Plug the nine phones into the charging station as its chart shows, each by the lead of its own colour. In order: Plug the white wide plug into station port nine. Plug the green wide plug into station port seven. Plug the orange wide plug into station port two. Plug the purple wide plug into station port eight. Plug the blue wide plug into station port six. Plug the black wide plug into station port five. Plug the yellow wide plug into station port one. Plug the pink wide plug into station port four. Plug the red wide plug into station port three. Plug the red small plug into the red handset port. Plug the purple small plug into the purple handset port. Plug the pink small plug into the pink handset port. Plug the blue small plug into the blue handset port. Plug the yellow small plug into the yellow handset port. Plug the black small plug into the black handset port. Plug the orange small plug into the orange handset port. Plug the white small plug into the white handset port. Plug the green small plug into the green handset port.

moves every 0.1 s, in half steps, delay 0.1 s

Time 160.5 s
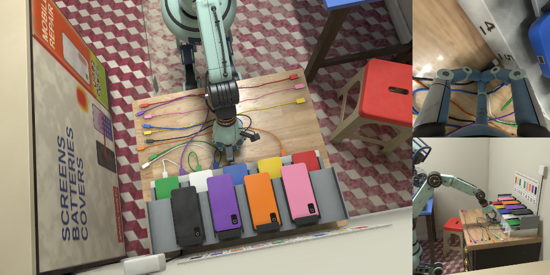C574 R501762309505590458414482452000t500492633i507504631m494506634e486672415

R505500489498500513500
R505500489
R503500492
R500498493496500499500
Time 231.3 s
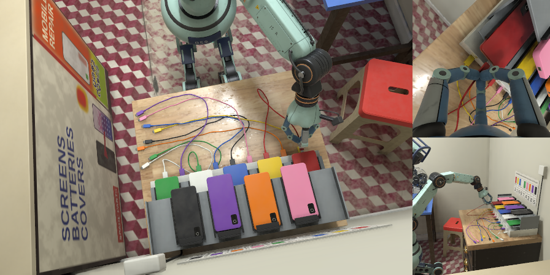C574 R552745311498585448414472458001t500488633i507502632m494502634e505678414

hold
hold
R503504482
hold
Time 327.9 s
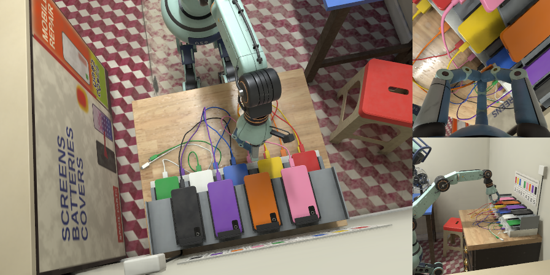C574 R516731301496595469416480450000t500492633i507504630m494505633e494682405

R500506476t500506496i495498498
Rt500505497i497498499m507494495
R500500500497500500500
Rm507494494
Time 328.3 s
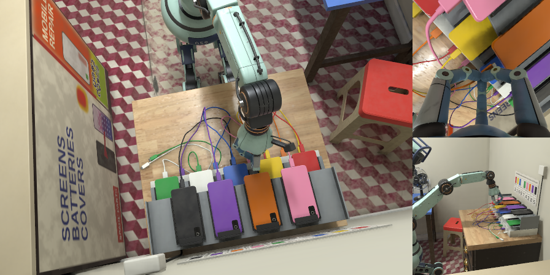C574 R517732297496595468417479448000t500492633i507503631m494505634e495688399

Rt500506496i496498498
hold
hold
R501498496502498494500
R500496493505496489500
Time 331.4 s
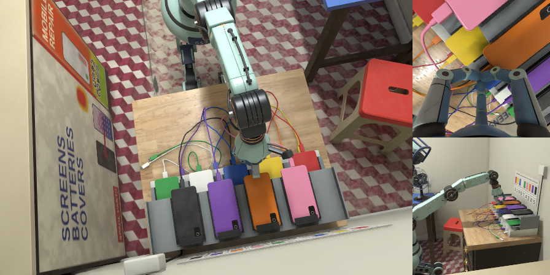C574 R517731292506596471417489445000t500491633i506503631m493505634e495702389

R501504491
R501504498
hold
hold
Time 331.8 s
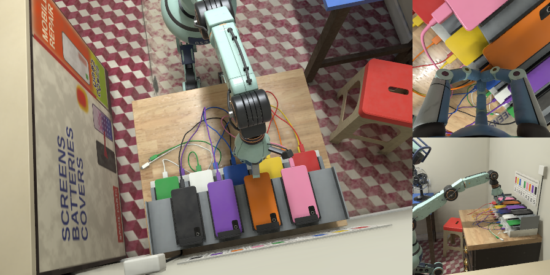C574 R517731292506595471417489445000t500491633i506503631m493505634e495700390

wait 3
Rt500507495i495498496m509494492
Rt500501497i500501499m503498496
Rt500495499i505504501m496502498
Rt500493500i507505502m493503499
Rt500493500i508505503m492504500
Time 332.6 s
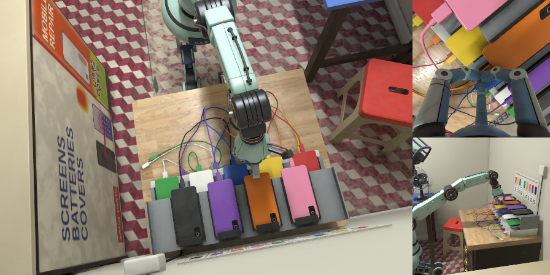C574 R517731292506595471417489445005t500489632i508505630m492505632e495700390

Rt500496500i505503502m495502501
Rt500499500i502501501
hold
Rm501500500
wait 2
R498480513500502500500
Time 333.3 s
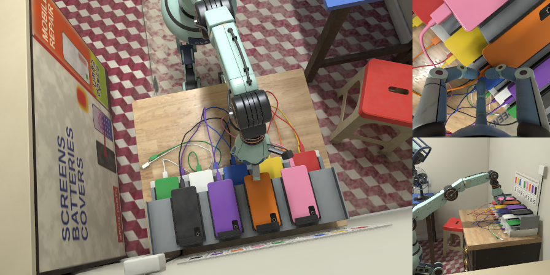C574 R517731292506595471417489445017t500484633i514508633m486508633e495700390

R494458530500508500500
R481446548502518501500
R465454556502528501500
R435478542502532501500
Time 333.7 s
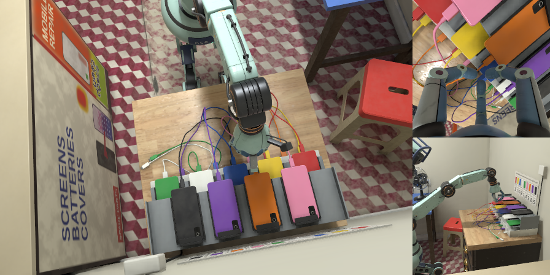C574 R514723299503596471412489454017t500484633i514508633m487508633e492686401

R411504522503532500500
R399520507503532500500
R398524506502532501500
R401524508503532502500
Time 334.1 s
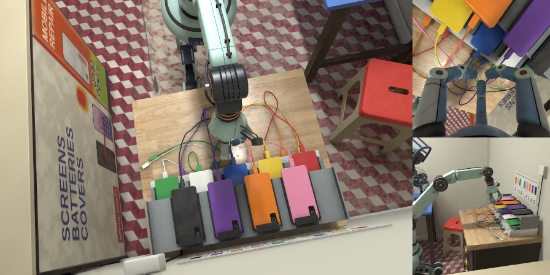C574 R495724304496596472403489477017t500484633i514508633m487508633e485678407

R398524509503532502500
R399524504502530501500
R398524506502530501500
R399524507502532501500
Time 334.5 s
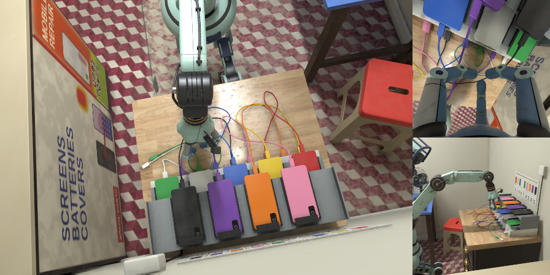C574 R472729306489596475401489500017t500484633i514508633m487508633e479677408

R399526504500532503500
R403536502502532504500
R410550499503534502500
R424566493502534501500
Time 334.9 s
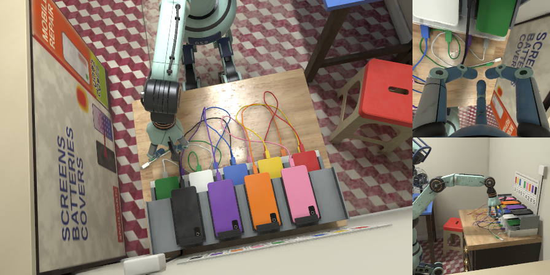C574 R450736307483596480404488524017t500484633i514508633m487508633e472680405

R439578489502532501500
R457574489502526501500
R471558489500520500500
R485532494500512500500
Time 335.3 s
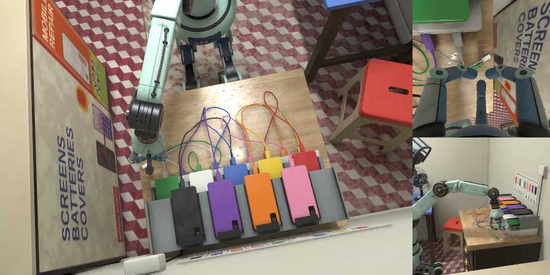C574 R438752305479597486412487545017t500484633i514508633m487508633e469687398

R496510499
hold
hold
hold
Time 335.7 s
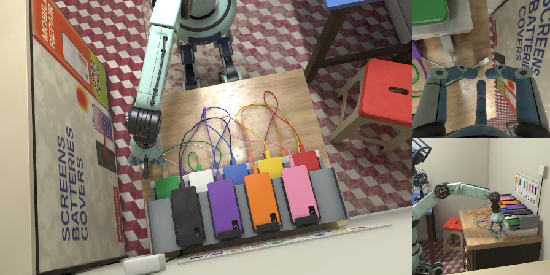C574 R436755305478597487413487548017t500484633i514508633m487508633e468687398

R487514491500498500500t500498500i501501500m498501500
R476526483500496500500
R477536484
R488536489499498502500
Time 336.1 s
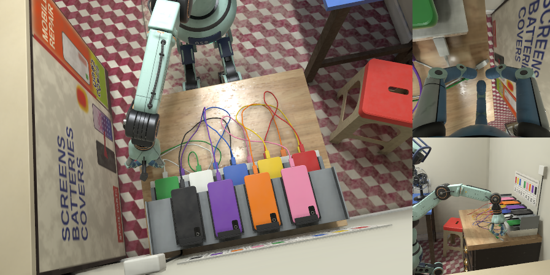C574 R433759302479597486412487546019t500482633i515509633m485509633e466691395

R495530497
R500522500
R500510500
hold
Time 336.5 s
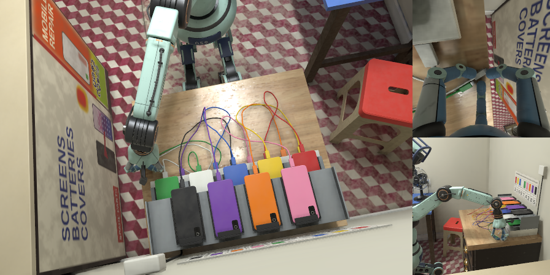C574 R432765302478597486412487546020t500482633i515509633m485509633e466692394

hold
Rt500501500i499499500m501499500
Rt500503499i497498498m503498498
Rt500503500i497498500m503498500
Rt500502499i497498499m502499499
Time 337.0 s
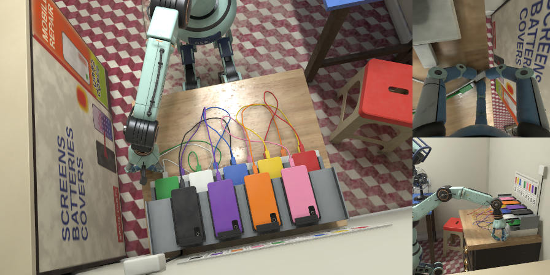C574 R432765302478597486412487546016t500484632i514508632m486508632e466692394

Rt500499501i501500501m499500501
Rt500502499i498499499m502499499
Rt500504498i495497497m505497497
Rt500506497i493496496m507496496
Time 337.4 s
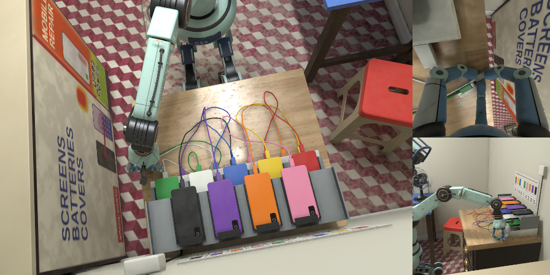C574 R432765302478597486412487546013t500485632i512507632m487507632e466692394

Rt500505497i495497497m506496496
Rt500504498i498499499m504495497
Rt500503498i501501501m501495498
R497500498t500502499i503502502m500495499
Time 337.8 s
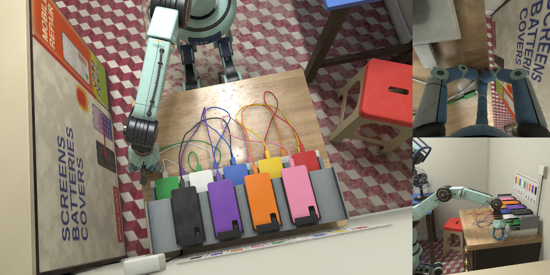C574 R432765302478597486412487546008t500486632i507504629m490509631e466692394

R492500494t500501499m499496499
R490500493i503502502m499497500
R490500493t500501500
R493500495i502501501
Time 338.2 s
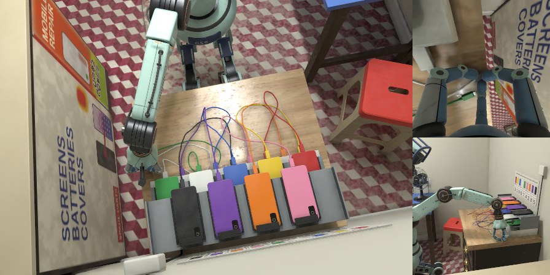C574 R430765300478597486412487546011t500485632i510506631m488508632e465694393

Rt500501500m500499500
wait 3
Rt500499500m501500500
Rt500498500i502501500m498501500
Rt500497500m497501500
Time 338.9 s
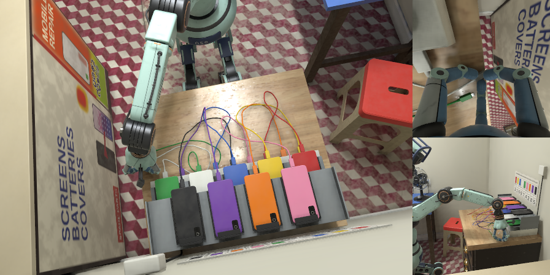C574 R430765300478597486412487546013t500484633i511507632m488508633e465694393

Ri502501500
Ri502501500
R502494501i502501501
R508482506
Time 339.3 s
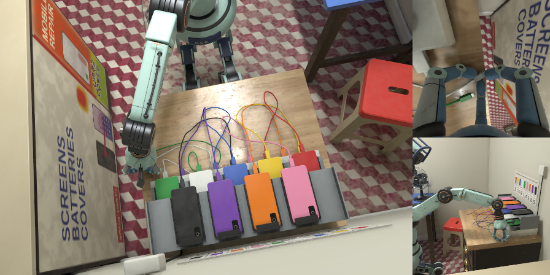C574 R430764300478597486412487546018t500482633i514508632m485509633e465694393

R515476510
R520474514
R517478510
R509490504
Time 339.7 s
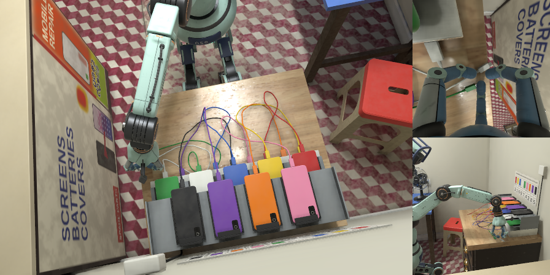C574 R433759303478596486412487546019t500482633i514508632m485509633e467690396

hold
hold
hold
hold
R498510499500490500500t500502499i498499499m502499499
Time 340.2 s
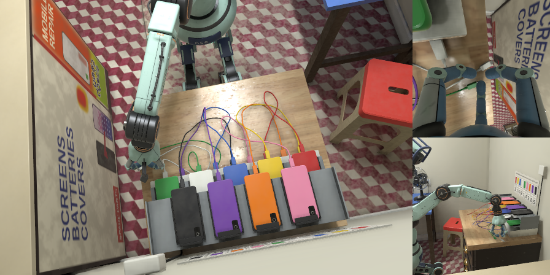C574 R434759303478597486412487546019t500482633i514508632m485509633e467690396

R496518499500480500500t500504498i496497497m505497497
R496522499500478500500t500502499i499499499m502499499
R497520498500480500500t500500501i501501501m500500501
R497520500500488500500i502501502
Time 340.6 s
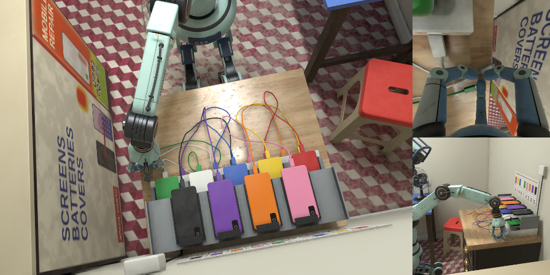C574 R433763302480597483407487534013t500485631i512507631m488507631e466689396

R499518502
R500510500
hold
Rm499501500
hold
Rt500505500i497498501m504498500
hold
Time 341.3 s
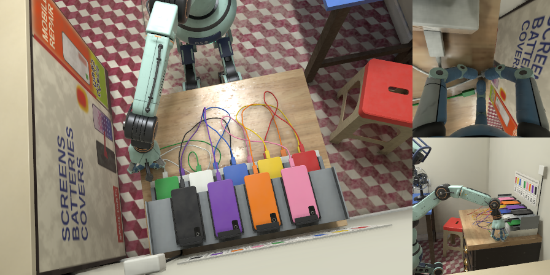C574 R433765302481596482406487530016t500484633i513508632m486508632e466689396

Rt500505500i497498501
Rt500505500i497498501m504497500
Rt500500499i497498501m504498500
Rt500499499i497498501m504498500
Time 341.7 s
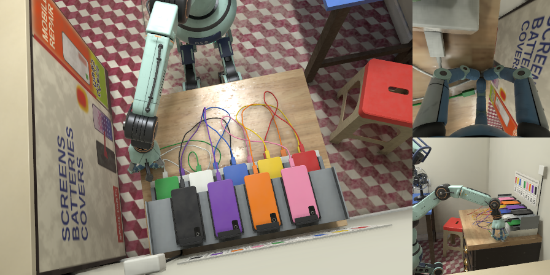C574 R433765302481596482406487530007t500489634i511507632m491505633e466689396

Ri497498501m500500499
Ri497498501m500500499
Ri497498501
Rt500502499i499500500m503499498
Rt500504497i497498498m506497496
Rt500507496i494497496m509495494
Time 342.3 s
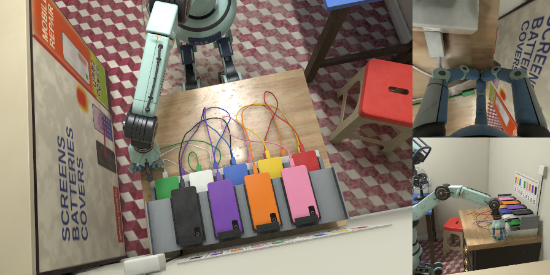C574 R433765302481596482406487530005t500488633i508504631m492505633e466689396

Rt500507496i494497496m510494493
hold
R500502500i495497497
R500494500t500506496
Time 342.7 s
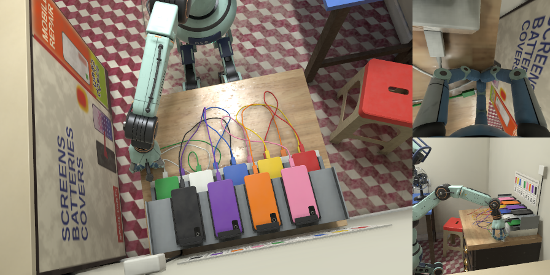C574 R433765302481596482406487530001t500490632i506503629m493504632e466689396

R500482500i494497497
R503464502t500504498i497499499m507496496
R508452506
R510446507i496499498
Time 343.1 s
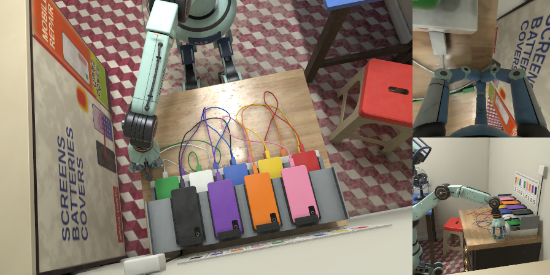C574 R433761302481597482406487530000t500490632i506503630m493504632e466688397

R508452506
R505472503
hold
hold
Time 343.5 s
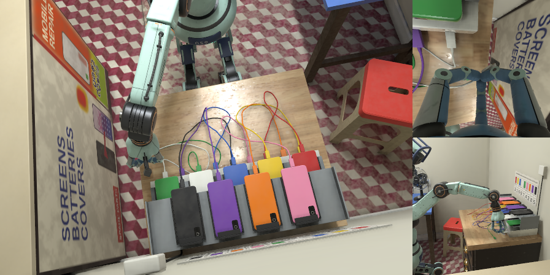C574 R435752304481597482406487530000t500490632i506503630m493504633e467686399

hold
R515478510499488502500
R528454523498476503500
R537438531497470505500t500505497i495498497m508495494
